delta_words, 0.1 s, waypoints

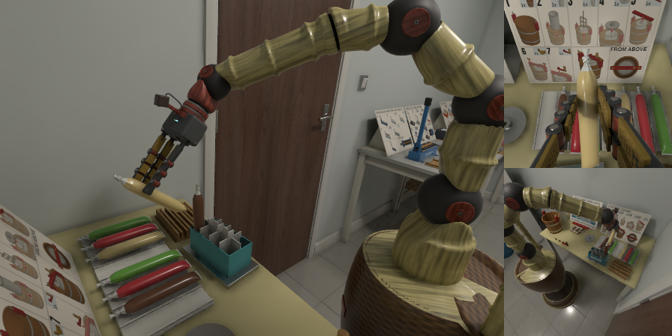R -216 279 573, -48 77 -43, -68 -1 74, 29. Base. Camera 540, 3 37 93, 100 -7 0

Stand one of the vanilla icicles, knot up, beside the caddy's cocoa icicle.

R right 47 up 45 away 17 tipnear 13 ccw 3 tipleft 11 close 29 B500500500
